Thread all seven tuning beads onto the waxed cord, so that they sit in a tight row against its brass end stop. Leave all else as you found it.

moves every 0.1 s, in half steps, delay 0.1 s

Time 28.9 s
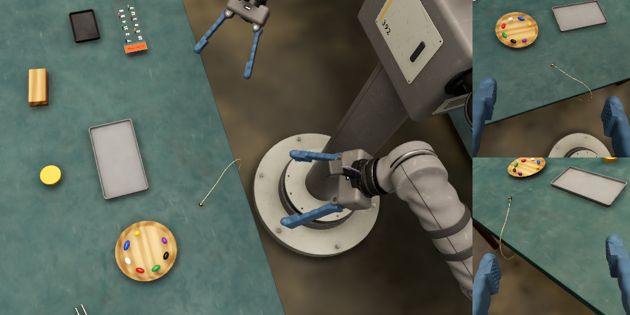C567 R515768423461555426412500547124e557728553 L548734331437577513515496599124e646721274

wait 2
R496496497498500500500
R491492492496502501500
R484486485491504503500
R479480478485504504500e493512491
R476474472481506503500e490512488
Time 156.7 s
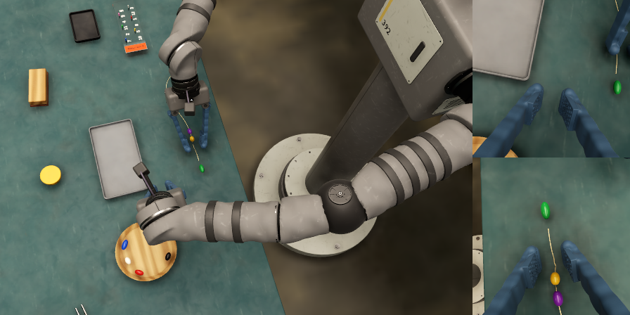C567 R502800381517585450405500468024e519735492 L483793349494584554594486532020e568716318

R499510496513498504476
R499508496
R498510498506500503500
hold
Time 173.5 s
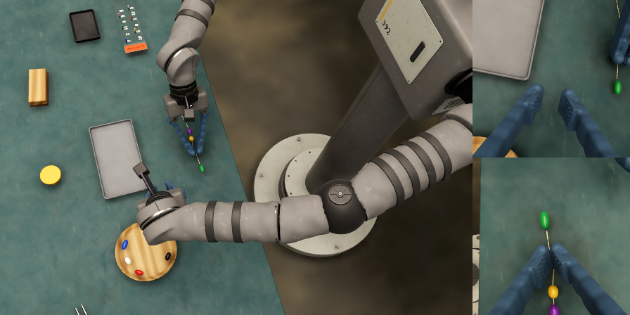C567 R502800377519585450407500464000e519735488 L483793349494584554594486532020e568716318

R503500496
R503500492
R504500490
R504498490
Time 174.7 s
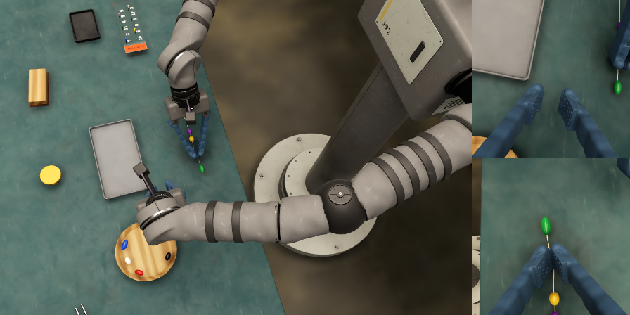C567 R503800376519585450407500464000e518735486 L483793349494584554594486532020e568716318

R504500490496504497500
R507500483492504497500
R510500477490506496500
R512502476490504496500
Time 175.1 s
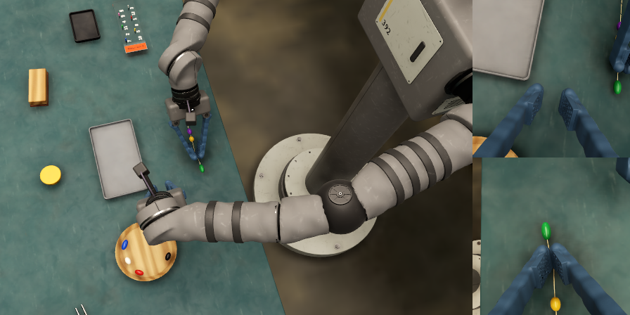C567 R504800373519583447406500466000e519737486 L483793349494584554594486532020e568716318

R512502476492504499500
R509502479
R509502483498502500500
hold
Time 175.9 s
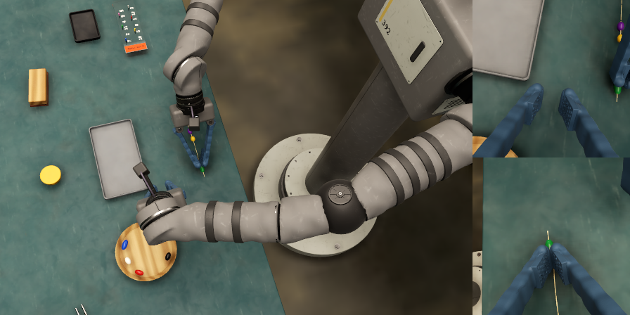C567 R506801369519581444405500468000e520739484 L483793349494584554594486532020e568716318

hold
hold
hold
hold
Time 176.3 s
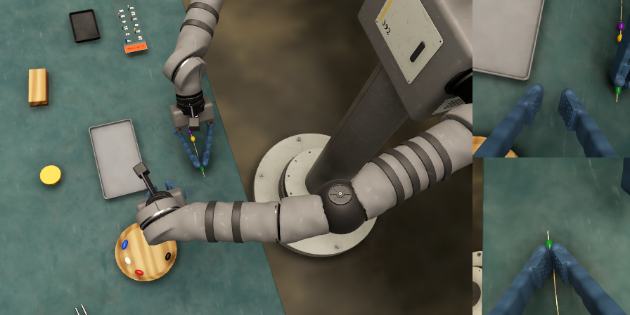C567 R506801369519581444405500468000e520739484 L483793349494584554594486532020e568716318

R500500500500500500524 L497486493498492500497
L493474483496482501500
L487466457494470501500
L482466436493462503500
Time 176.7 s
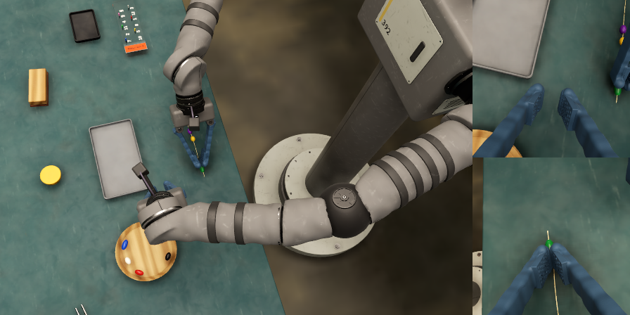C567 R506801369519581444405500468000e520739484 L482790347489585552591487540017e570713313

R500498500 L479476420493456503500
R502498498 L476486411493454503500
R506498489504500501500 L475496407493452503500
R508498477508498503500 L475504407493452503500
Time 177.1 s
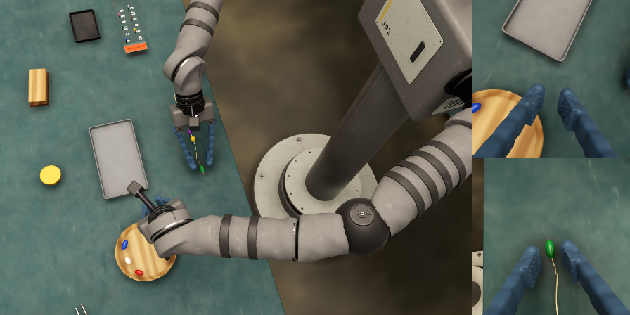C567 R506800369519581444405500468024e520739484 L478787333476587544578490562017e575710306

R511500469512498504500 L475510407491452503500
R511502469512498504500 L475516407491454503500
R507502479508500503500 L475520407491454503500
L477524407491452503500
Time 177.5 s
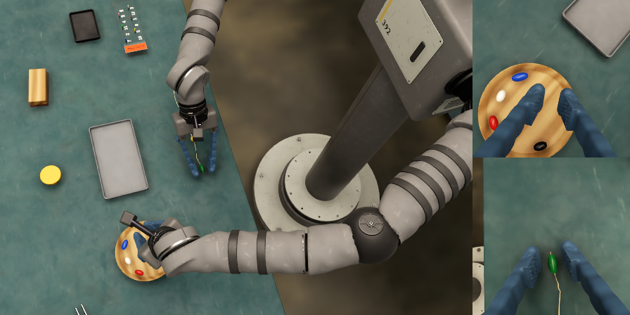C567 R508800364518584449405500467024e518736477 L474789317464588532558494581017e578711303

L480524414491452503500
L480522424491454503500
L483520441493462503500
L489514458495472503500
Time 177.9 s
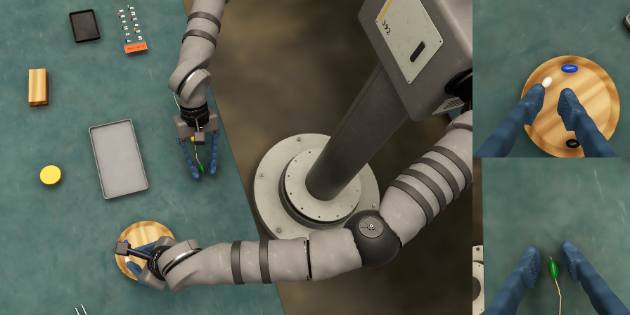C567 R508800363517585450405500468024e518736476 L471793304457588518535498594017e578712302

L494508477496484501500
L498504488498492502500
hold
hold
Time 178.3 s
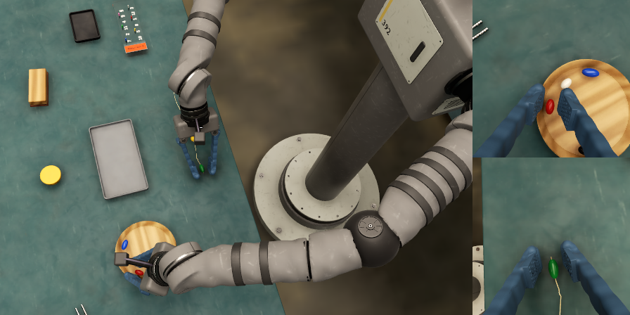C567 R508800363517585449405500468024e518736477 L470794301455588513528500596017e579712302

L500500500
hold
R500500500492500497497 L499500496498500500500
R500500500479498493500 L496500489496500501500
R500500502467498489500 L495502483491500503500
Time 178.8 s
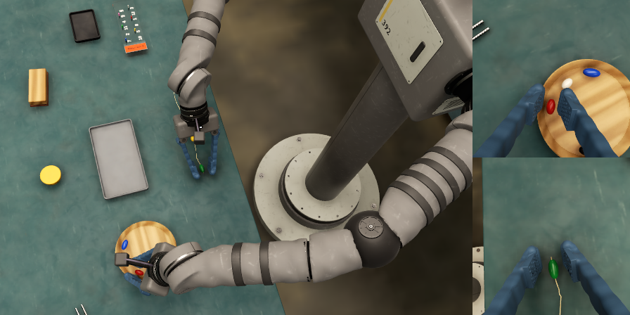C567 R508800363518582446406500467024e519738478 L470794300455588513528501596017e579712302

R499498504462498486500 L493504481487500504500
R499498504469500489484 L493506481483498503500
R500500502481500493500 L494510485481498505500
R500498500 L496514489483498503500
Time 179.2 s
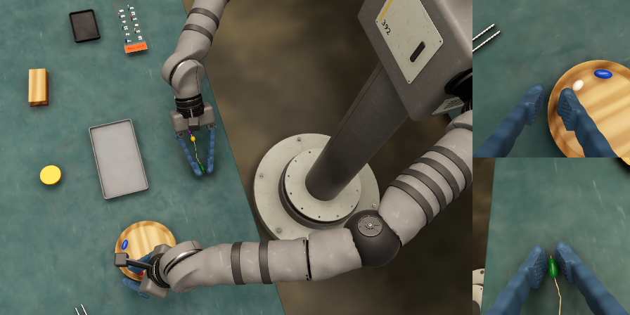C567 R508800364524571434406500467010e522744484 L469795297453588506527508596017e579711302

R500500500496500499496 L497514493487500504500e498490502
L500510500
R500500500500500500504 L501504506496500501500
L504502511
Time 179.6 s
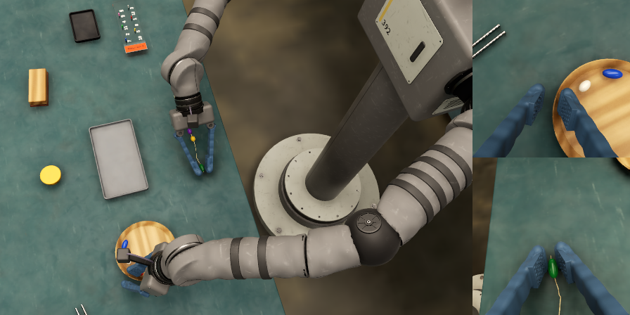C567 R508800364524569432406500467010e523746485 L469797297451587500527515595017e578710302

L504502513
R498500502 L506502515
R497500508498500500500 L506502515
R493500515496500499500 L506502515
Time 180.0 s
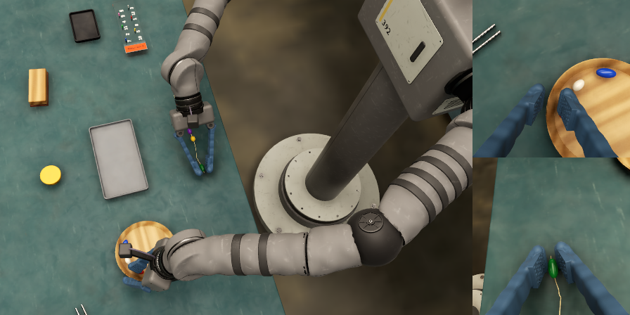C567 R508800364524569432406500466010e523746486 L469796299451587499527516595017e579708302

R492500523492500499500 L504502515
R492498527490502496500 L504498513
R491500531490502496500 L503492509
R489498531490502496500 L501486506504500499500
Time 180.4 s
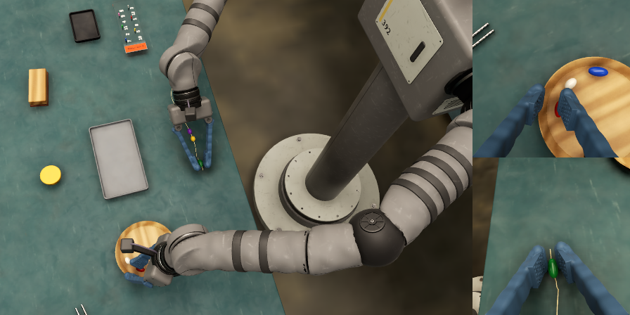C567 R507800368525565429406500467010e525748490 L470796301451587499527516595017e579707301

R489498531490500496500 L501484504515500496500
R489498529490500496500 L501488506521500493500
R489496529490500496500 L503494509525500494500
R492494527492500497500 L502496511521500495500
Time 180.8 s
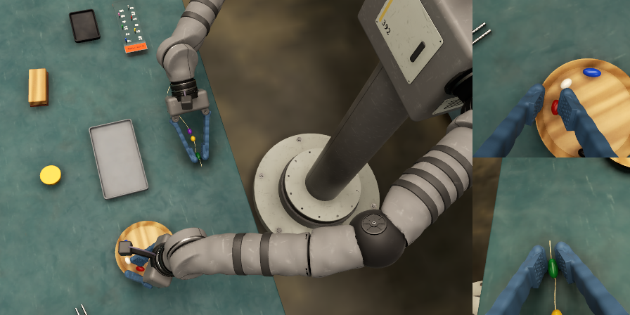C567 R505799373525562425405500467010e526749494 L470794302453588506527508596017e579708301

R495494521494500497500
R496492512
hold
hold
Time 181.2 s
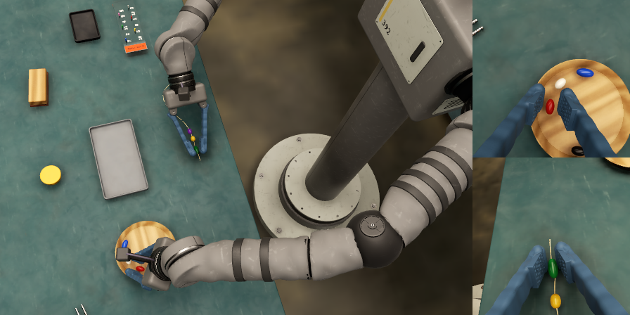C567 R504798376526559424405500468010e527750498 L470794303455588513527500596017e579710301

R500500500
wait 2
L499506504
L501514506500498500500
L501520506500496500500
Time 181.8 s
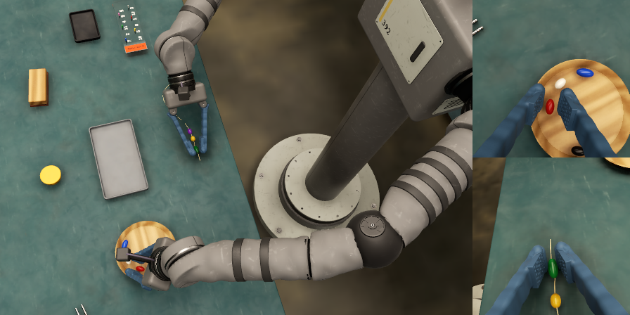C567 R504798376526559424405500467010e527750498 L470794303455588513527500596017e579710302

L501522504500494500500
L500520502500494500500
L500516502500494500500
L500512502
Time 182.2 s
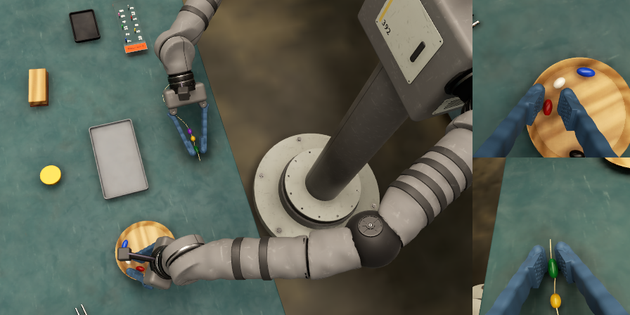C567 R504798376526559424405500467010e527750498 L470798304454588511524500597017e579712302

L500510502
L500508502
L500506502
L500506502
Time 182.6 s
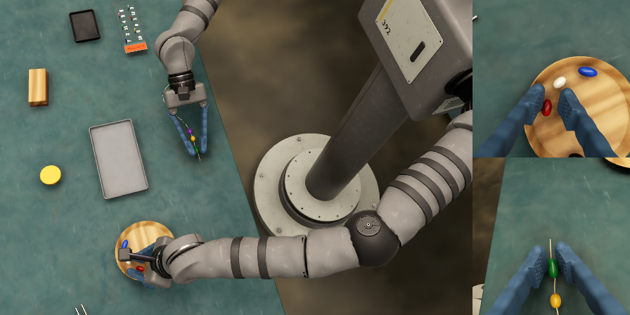C567 R504798376526559424405500467010e527750498 L470799304454588511523500597017e578712302

hold
hold
hold
L500502500500500500492
